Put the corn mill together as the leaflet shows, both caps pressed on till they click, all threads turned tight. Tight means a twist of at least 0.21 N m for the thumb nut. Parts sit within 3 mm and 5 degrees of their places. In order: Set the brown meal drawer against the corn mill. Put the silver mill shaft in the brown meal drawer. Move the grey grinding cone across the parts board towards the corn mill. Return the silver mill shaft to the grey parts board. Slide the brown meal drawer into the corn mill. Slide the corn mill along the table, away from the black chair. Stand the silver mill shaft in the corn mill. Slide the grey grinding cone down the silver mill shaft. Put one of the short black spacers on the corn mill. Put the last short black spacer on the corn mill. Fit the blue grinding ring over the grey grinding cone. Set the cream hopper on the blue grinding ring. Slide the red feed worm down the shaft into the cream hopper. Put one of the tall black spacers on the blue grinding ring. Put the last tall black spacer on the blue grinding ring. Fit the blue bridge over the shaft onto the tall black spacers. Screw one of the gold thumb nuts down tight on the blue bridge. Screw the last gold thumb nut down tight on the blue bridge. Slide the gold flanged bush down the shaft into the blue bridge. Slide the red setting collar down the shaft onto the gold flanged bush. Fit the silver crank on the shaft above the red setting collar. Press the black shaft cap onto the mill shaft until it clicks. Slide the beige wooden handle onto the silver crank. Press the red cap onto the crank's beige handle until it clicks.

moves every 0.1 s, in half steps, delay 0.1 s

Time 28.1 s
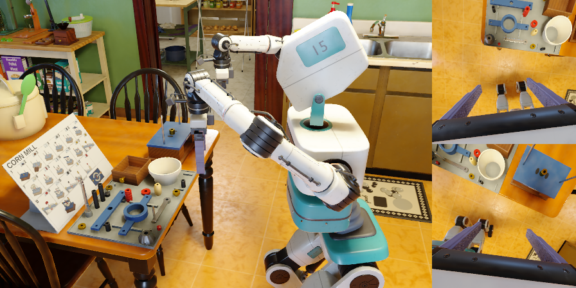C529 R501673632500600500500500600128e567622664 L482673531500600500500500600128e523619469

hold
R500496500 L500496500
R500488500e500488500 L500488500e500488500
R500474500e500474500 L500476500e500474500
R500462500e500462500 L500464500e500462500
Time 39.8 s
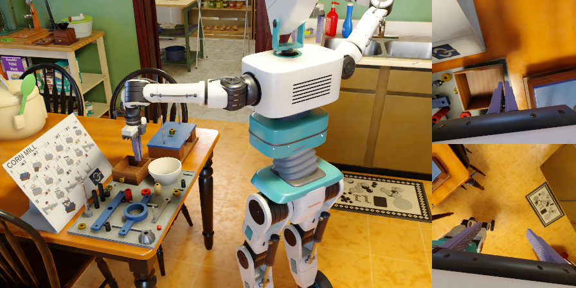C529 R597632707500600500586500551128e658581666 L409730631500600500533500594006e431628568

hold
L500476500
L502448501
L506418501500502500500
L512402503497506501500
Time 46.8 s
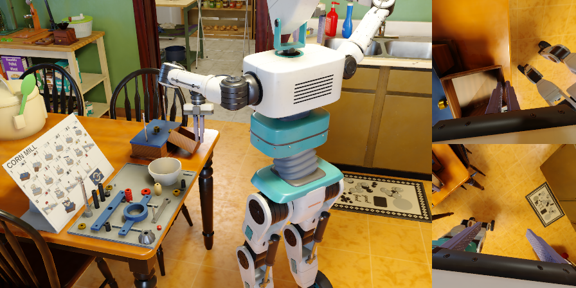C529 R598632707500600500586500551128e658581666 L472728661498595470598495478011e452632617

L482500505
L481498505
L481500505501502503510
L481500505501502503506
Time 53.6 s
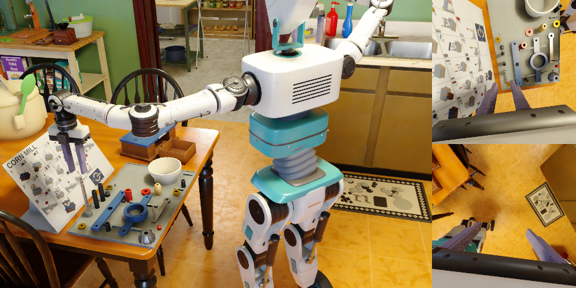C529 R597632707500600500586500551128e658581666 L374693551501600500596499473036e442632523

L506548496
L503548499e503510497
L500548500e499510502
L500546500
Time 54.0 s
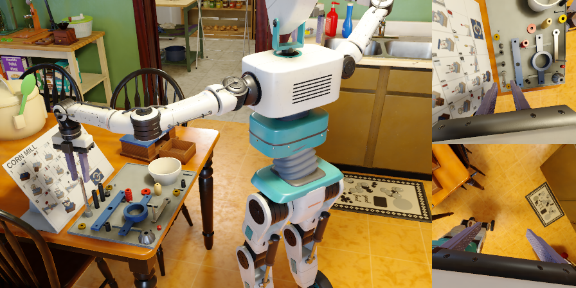C529 R597632707500600500586500551128e658581666 L375703550500600500596500473036e444634521

L501536498
L501524498
L500512500
hold
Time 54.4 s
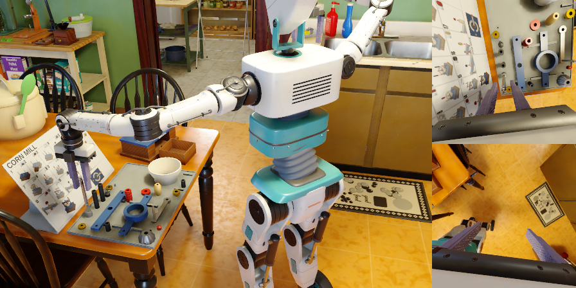C529 R597632707500600500586500551128e658581666 L375711550500600500596500473036e444634521

hold
L500500500500500500464
hold
hold
hold
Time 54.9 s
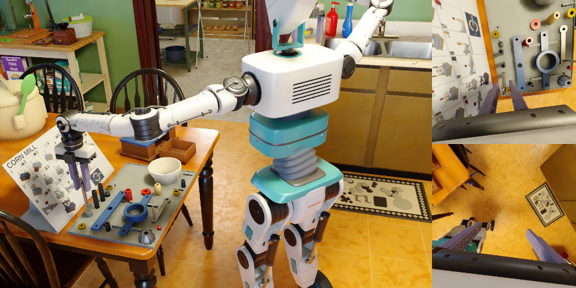C529 R597632707500600500586500551128e658581666 L375711550500600500596500473019e444634521

hold
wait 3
L500476500
L499448502
L504424506
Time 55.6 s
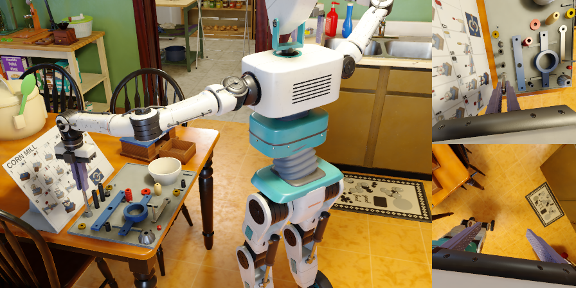C529 R597632707500600500586500551128e658581666 L375710550499600500596500473011e444634521

L509410515
L519408532
L529416550
L539436570
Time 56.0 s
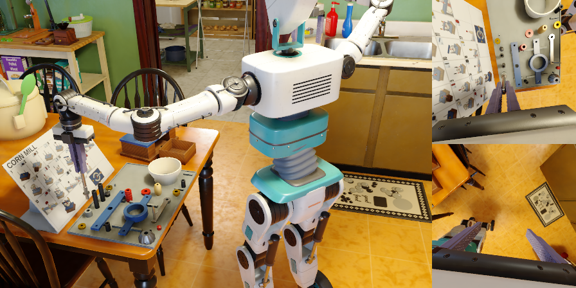C529 R597632707500600500586500551128e658581666 L377691554499600500596501473011e444634521

L546454584
L550462590
L552464590
L552466590
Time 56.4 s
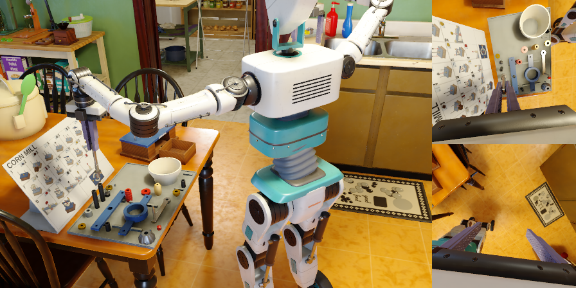C529 R597632707500600500586500551128e658581666 L386680570499600499596501473011e442631524

L553466589
L553464589
L550464590
L550464590e482466551
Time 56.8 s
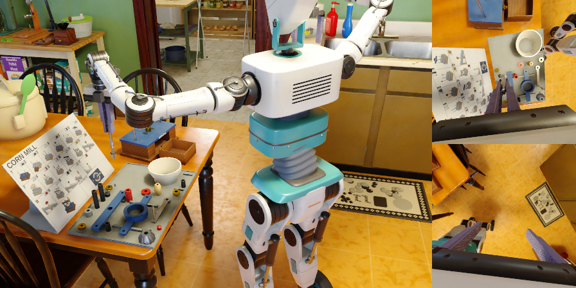C529 R597632707500600500586500551128e658581666 L396673587499600499596501473011e438626531

L550464590e485458555
L550462590
L551464588
L551466588
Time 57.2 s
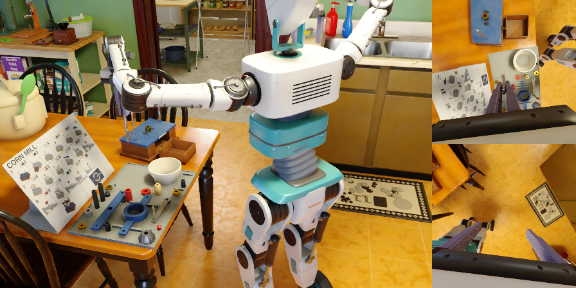C529 R597632707500600500586500551128e657581666 L408665610499600499596501473011e434618543

L550466590
L550464590
L551464588
L551464588e511460579
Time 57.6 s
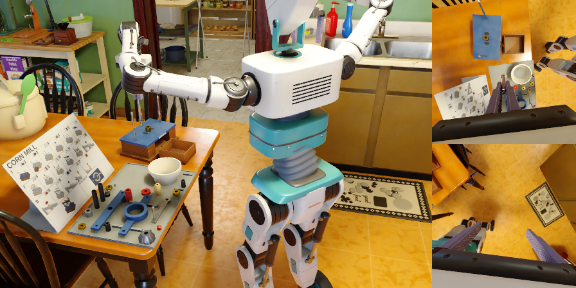C529 R597632707500600500586500551128e657581666 L419657629499600499596500473011e433610559

L550470590e517462582
L552490590e519474582
L551514588e518488578
L543544577e514504567
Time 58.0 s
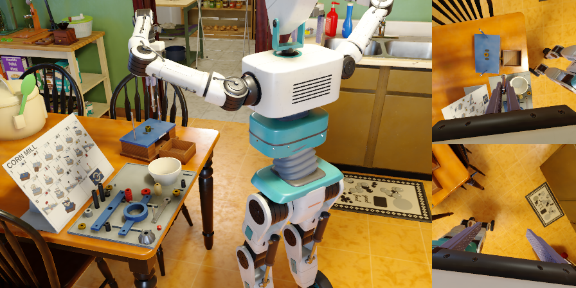C529 R597632707500600500586500551128e658581666 L430652649500600499596500473011e436603577

L537568566e509518554
L532578557e508526547
L528574551e509526545
L523558538e508520536
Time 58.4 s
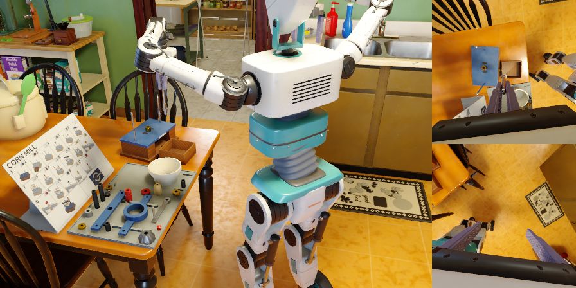C529 R597632707500600500586500551128e658581666 L439665664499600499596500473011e439605590

L517540527
L508518512
L501504503
L500498500
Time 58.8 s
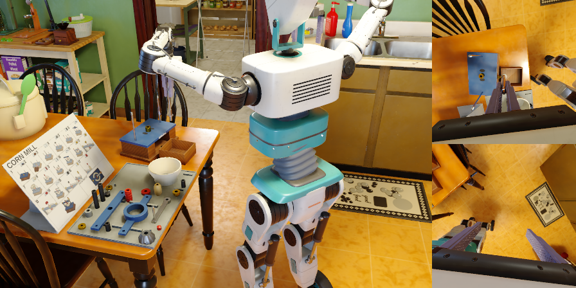C529 R597632707500600500586500551128e658581666 L442674671499600499596500473011e441609596

hold
L500502500
L500516500
L501534498
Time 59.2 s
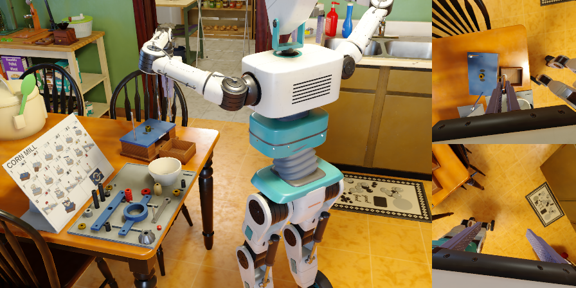C529 R597632707500600500586500551128e658581666 L442675671499600500596501473011e440609596

L501544498
L500542500
L500532500
L500522500
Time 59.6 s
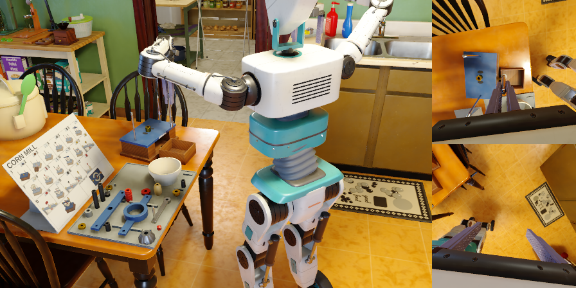C529 R597632707500600500586500551128e658581666 L442684671499600500596500473011e439613596

L500520500
L500526500
L500526500
L500518500e500502500
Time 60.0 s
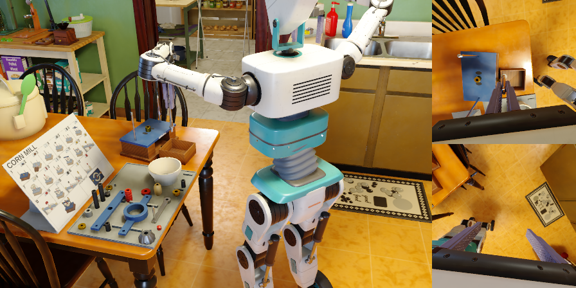C529 R597632707500600500586500551128e658581666 L442689671499600500596500473011e439615596

L500510500e500500500
Le500498500
hold
hold
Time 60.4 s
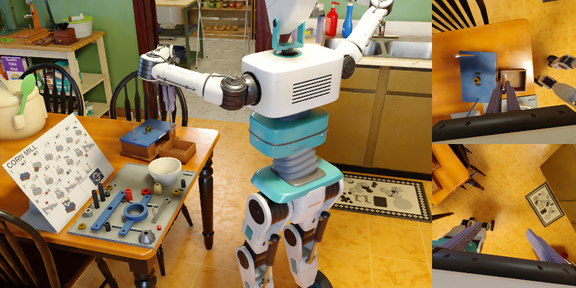C529 R597632707500600500586500551128e658581666 L442691671499600500596500473011e439616596

L500500500500500500515
hold
hold
L500498500
hold
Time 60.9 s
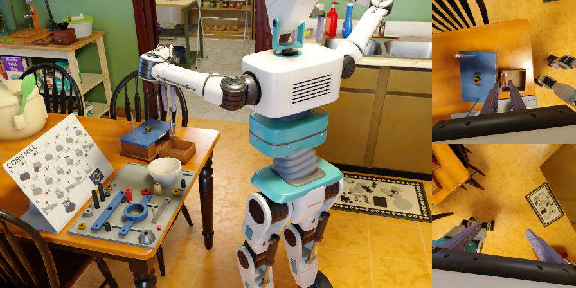C529 R597632707500600500586500551128e658581666 L442691671499600500596500473026e439616596

hold
hold
hold
hold
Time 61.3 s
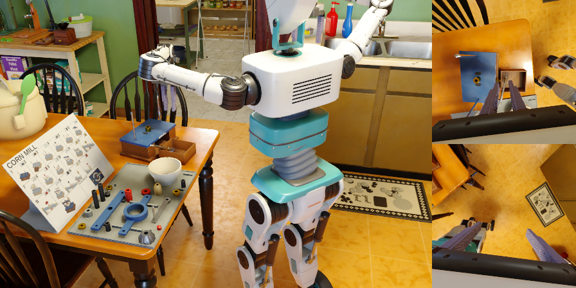C529 R597632707500600500586500551128e658581666 L442691671499600500596500473026e439616596

hold
L501476498
L501448498
L500424496
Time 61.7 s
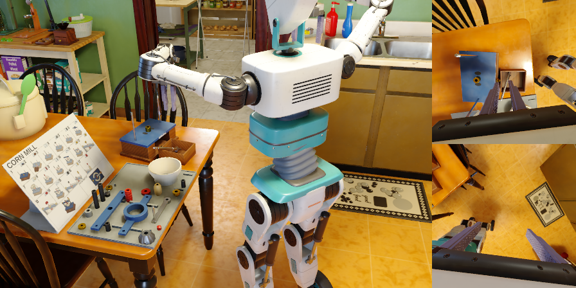C529 R597632707500600500586500551128e658581666 L442689671499600500596500473026e439615596

L499420482498498499536
L495448446498494499500e488474453
L492486409496490500500e475486422
L491514391494486499500
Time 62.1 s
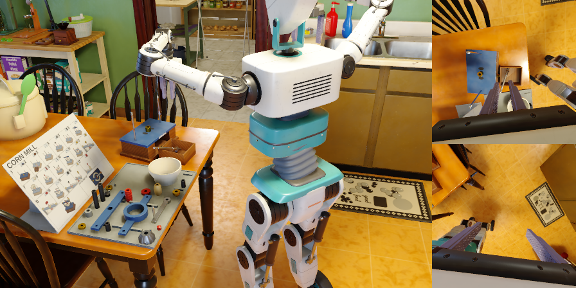C529 R597633707500600500586500551128e658581666 L442675665499600499597500475026e438609591

L491526391494486499500
L493534392494488499500
L492534394496490500500
L492536394494488499500
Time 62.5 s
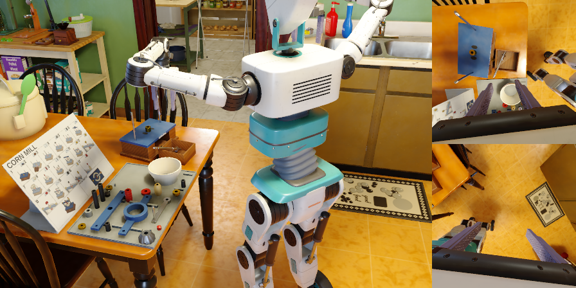C529 R597632707500600500586500551128e658581666 L440678645499600497599500483062e433612570

L492536394492484499500
L494536395492484499500
L494536395494486499500
L492538394494488499500
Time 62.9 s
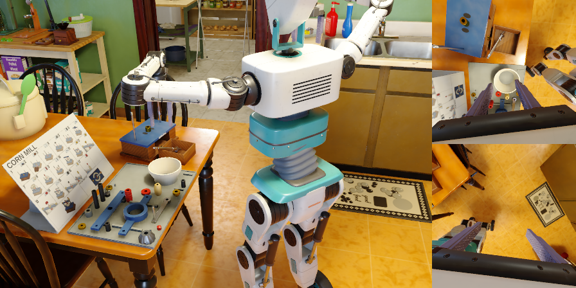C529 R597632707500600500586500551128e658581666 L439686622500600493600500494062e433620549

L492538394494488499500
L494538395494488499500
L494536395494488499500
L493536396494486499500e553542418
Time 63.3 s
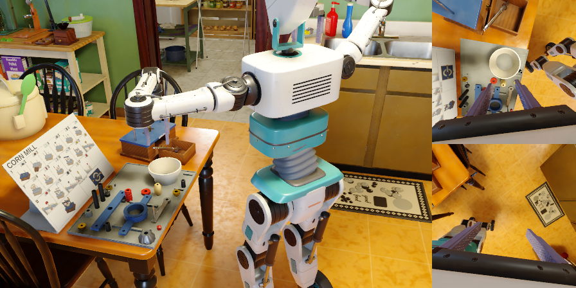C529 R597632707500600500586500551128e658581666 L437694599501599489600499503062e439629528

L493536396494486499500e560546422
L493536396494488499500e567542427
L494538395494488499500e571524433
L493538396494486499500e571506437
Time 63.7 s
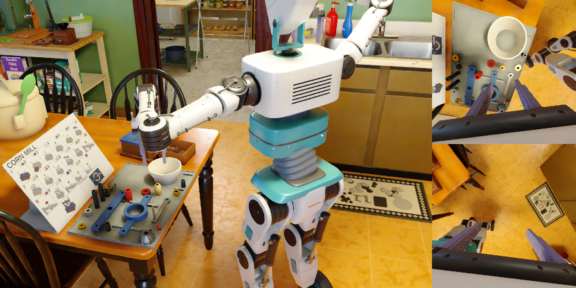C529 R597632707500600500586500551128e658581666 L436703573503599486599499514062e453639510

L491536396493486501500
L491536396493488501500
L491536396494488499500e568504460
L491538396494486499500e563502466
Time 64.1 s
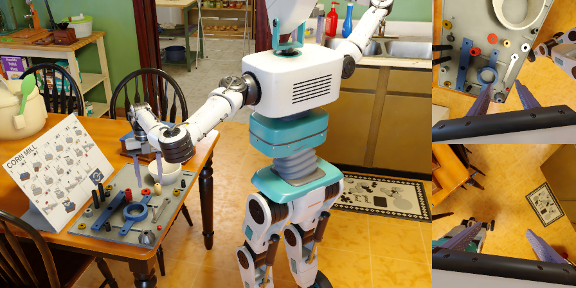C529 R597632707500600500586500551128e658581666 L435711550505598482597499524062e469640498

L495542397494486499500e554502476
L493546405496488500500e548500480
L494546414496490500500e537500486
L496538435496494500500e523502493
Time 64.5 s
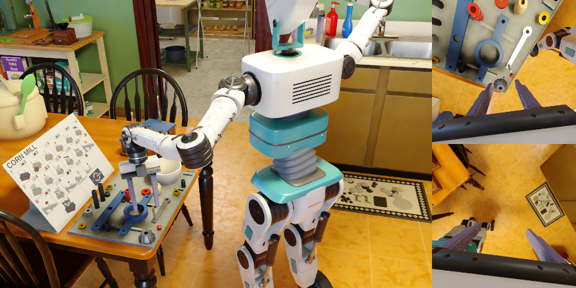C529 R597632707500600500586500551128e658581666 L433721528508597479594499534062e482640492

L497528457497496501500
L498516480
L501504494
hold
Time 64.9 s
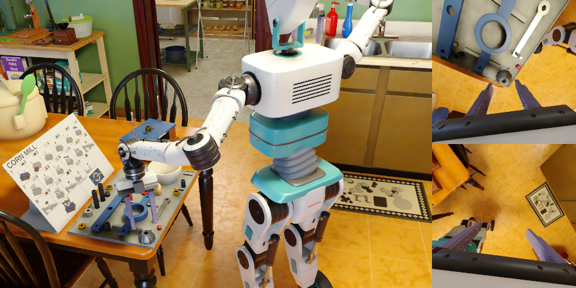C529 R597632707500600500586500551128e658581666 L433727518509597478593500537062e485641491

hold
L497502501502492501460
L493502501503482503460
L490504502504474506460
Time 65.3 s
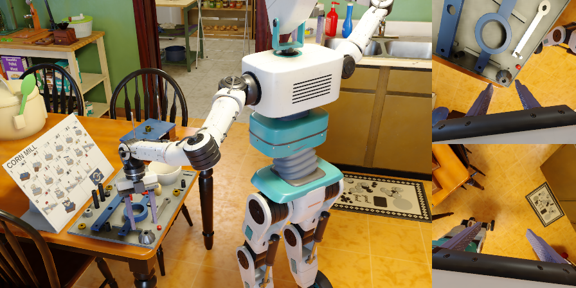C529 R597632707500600500586500551128e658581666 L433727518509597478592500539062e485641491

L490504502506468507500
L488506503508466508460e503498499
L486506503508466508470e501494498
L488504503506464507500
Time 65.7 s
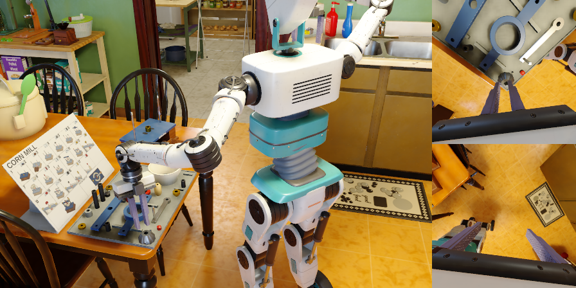C529 R597632707500600500586500551128e658581666 L431728518509598483583502556022e486642491

L488504503506464507500
L486504503508466508500e503496499
L486506503508466508500e503488497
L488504503508464508500e503488497
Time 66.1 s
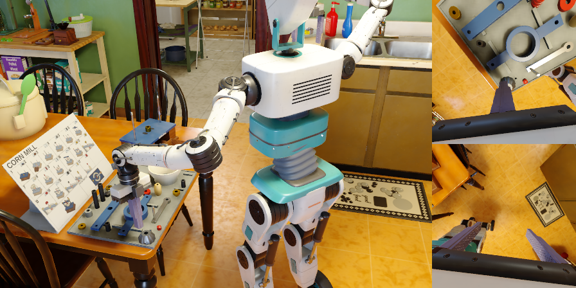C529 R597632707500600500586500551128e658581666 L427729519507599491562503578000e487642490

L488504503506464507500e501488498
L487504501506466507500e503490497
L488506502506470507500
L490504502504476506500
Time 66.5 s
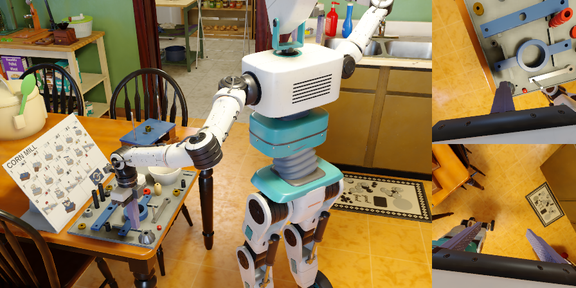C529 R597632707500600500586500551128e658581666 L425730519503600497539502592000e487639490

L493504501505484504500e503496499
L498514499504492502500e491482500
L500526500
L499532502
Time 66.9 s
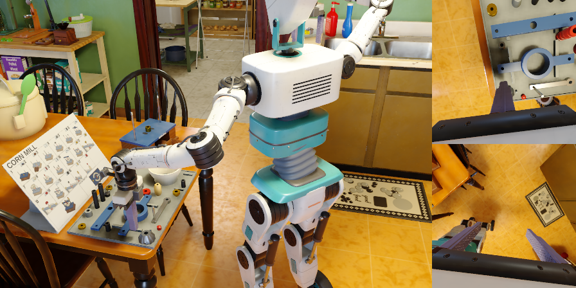C529 R597632707500600500586500551128e658581666 L423732519500600500526500596000e487638490

L497532501
L501530498
L503526499
L507516499
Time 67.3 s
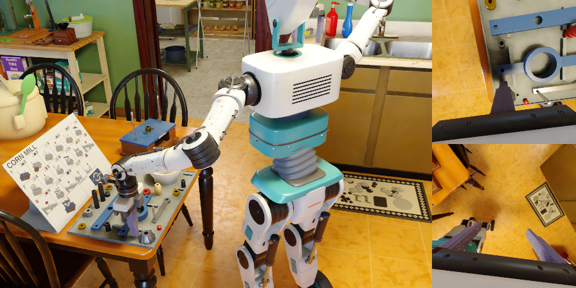C529 R597632707500600500586500551128e658581666 L423739519500600501526499596000e485640491

L512504497e503488497
L518500495e504476495
L523500493e506482496
L520492494e508488497
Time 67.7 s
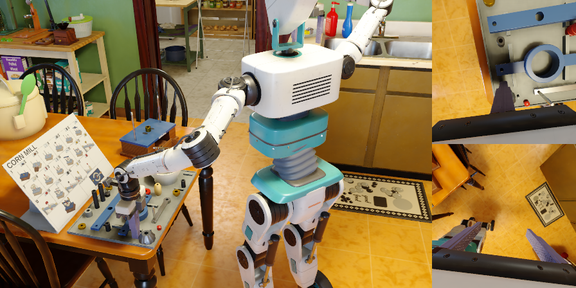C529 R597632707500600500586500551128e658581666 L424741520499600501527500596000e485638490

L513488495497498497500e503486497
L506490496e498490499
Le500500500
hold
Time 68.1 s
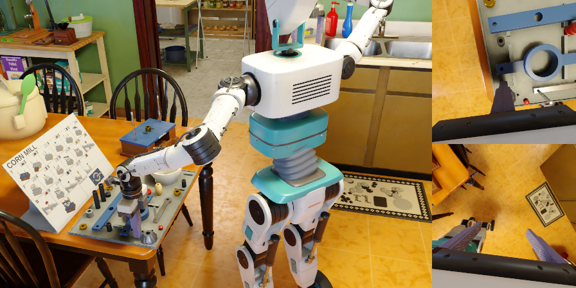C529 R597633707500600500586500551128e658581666 L425739519499600500526500597000e486636490

hold
L508476497
L509456495501502498540
L511454496502510501540e516466494
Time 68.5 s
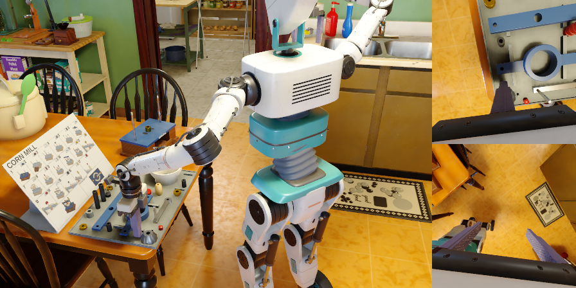C529 R597632707500600500586500551128e658581666 L426737519499600500526500597000e486635490

L511468496502520501540e509458495
Re500498500 L508482497504528502540e503458499
L504492500505532502540e499464502
L504496500505534502532e499468502
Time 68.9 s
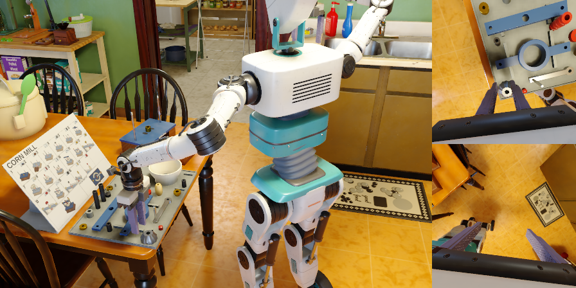C529 R597632707500600500586500551128e658581666 L428730518499600501536499593036e489627489

L504496500505536502500e502474501
L505496498505536502500
L506498496505536504500e506482501
L507496499507534505500e503474503
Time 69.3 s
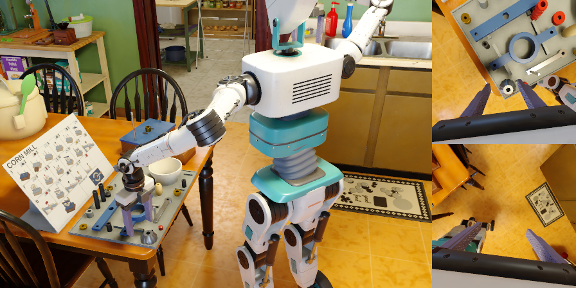C529 R597632707500600500586500551128e658581666 L429729518498600506559497581076e489622489

L507496499507534503500e501478503
L507498499505536502500e499482502
L508500497505536504500e498480504
L510500498505534504500e501486503
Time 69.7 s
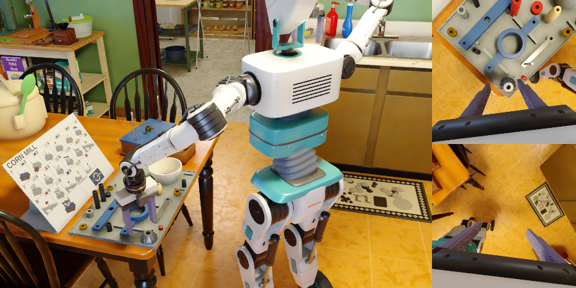C529 R597632707500600500586500551128e658581666 L430728517497599512580495559076e489617489

L510496498505534502500e507496499
L510496498505536502500e507496499
L510498498505536504500e504490502
L508498497505534504500e498486504
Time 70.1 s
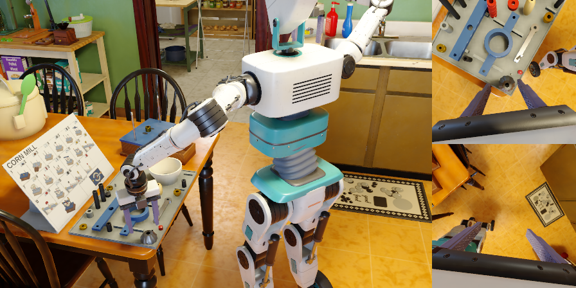C529 R597632707500600500586500551128e658581666 L433728517498599516593496536076e490615490

L510498498505534502500e499490502
L510500498505536502500e503502499
L510498498507536503500e503502499
L508498497505534502500e500496500
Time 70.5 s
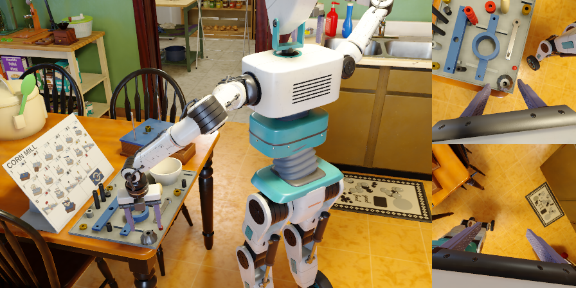C529 R597632707500600500586500551128e658581666 L435728516501598520600497509076e490613490

L508498497505530504500
L506500501503524503500
L505500498502516501500
L503500499502508501500
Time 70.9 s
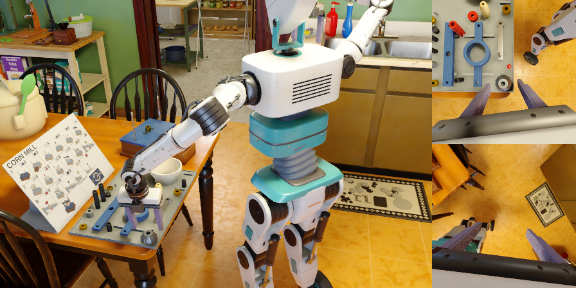C529 R597632707500600500586500551128e658581666 L436727516503597523599500487076e491614490

hold
L500500500500500500500
hold
L498500499498500499486
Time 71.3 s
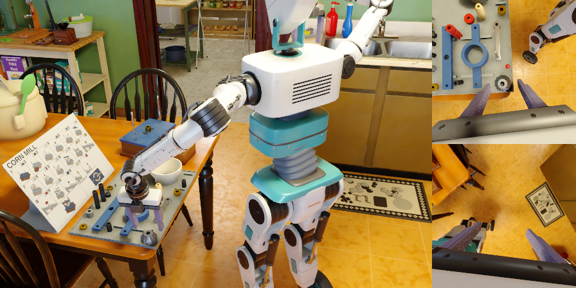C529 R597632707500600500586500551128e658581666 L437727516504597524599500483076e492615489

L498500499496494498500
L497500501492488499500
L498500504487482499500
L498500504484478497500
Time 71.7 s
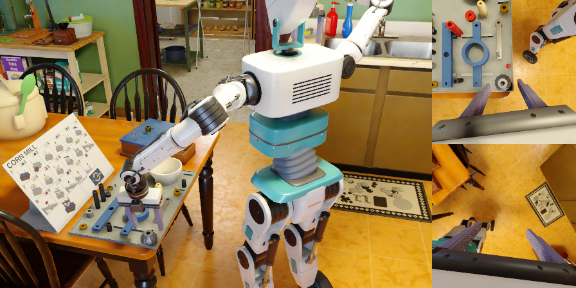C529 R597632707500600500586500551128e658581666 L436727516504598521599499488068e490613490

L497500501480474496500
L497500503480472496500
L497500503482472496500
L497500503482474496500
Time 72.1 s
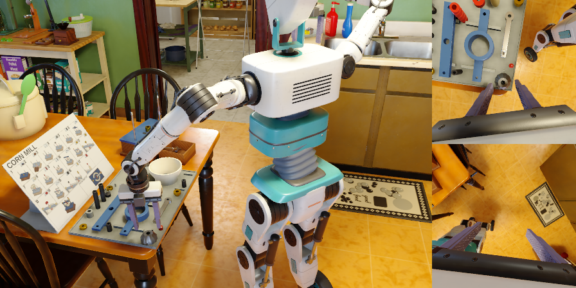C529 R597632707500600500586500551128e658581666 L436727516503600508600496507062e483606494

L497502503479474498500
L498502504479472498500
L499500502482472496500
L499498502482474496500
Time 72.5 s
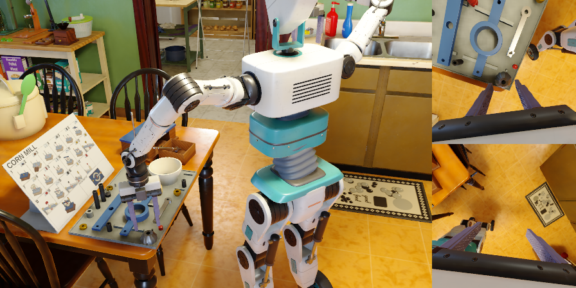C529 R597632707500600500586500551128e658581666 L435727517505600496597496525062e473601500

L499498502482474496500
L498500504482476496500
L499500502486482498500
L499500502492488499500
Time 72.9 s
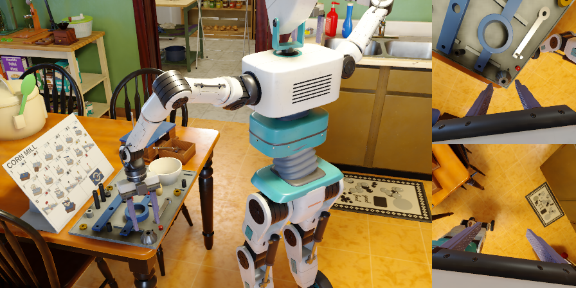C529 R597632707500600500586500551128e658581666 L435727518510598482589499546062e466601505

hold
hold
L500500500500500500500
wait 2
L500508500500508500500
